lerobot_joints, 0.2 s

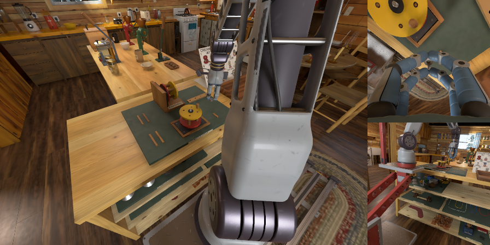R joints 37 22 110 0 47 6, 682 -307 996, 1 -1 -100, 73 -69 2, 0, tips 18 -8 146, 18 6 145, -18 7 145, -18 -7 145. Torso joints 410. Base. Head -34 44. Camera 279 144 1385, 59 -40 -70, -56 -83 0
{"j1.pos": 37.3, "j2.pos": 21.8, "j3.pos": 110.1, "j4.pos": -0.4, "j5.pos": 47.2, "j6.pos": 6.3, "grip.pos": 0, "thumb_x.pos": 18.4, "thumb_y.pos": -8.1, "thumb_z.pos": 145.6, "index_x.pos": 18.4, "index_y.pos": 6.3, "index_z.pos": 145.2, "middle_x.pos": -18.4, "middle_y.pos": 6.8, "middle_z.pos": 145.4, "ring_x.pos": -18.4, "ring_y.pos": -7.4, "ring_z.pos": 145.3, "t1.pos": 410.4, "forward.pos": 0.0, "left.pos": 0.0, "turn_left.pos": 0.0, "pan.pos": -34.3, "tilt.pos": 44.4}

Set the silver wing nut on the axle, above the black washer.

{"j1.pos": 30.9, "j2.pos": 18.7, "j3.pos": 113.0, "j4.pos": -0.3, "j5.pos": 47.9, "j6.pos": -0.8, "grip.pos": 0, "thumb_x.pos": 18.4, "thumb_y.pos": 6.0, "thumb_z.pos": 138.6, "index_x.pos": 18.4, "index_y.pos": -14.6, "index_z.pos": 133.6, "middle_x.pos": -18.4, "middle_y.pos": -14.1, "middle_z.pos": 133.8, "ring_x.pos": -18.4, "ring_y.pos": 13.7, "ring_z.pos": 133.7, "t1.pos": 410.4, "forward.pos": 0.0, "left.pos": 0.2, "turn_left.pos": 0.0, "pan.pos": -34.2, "tilt.pos": 44.4}
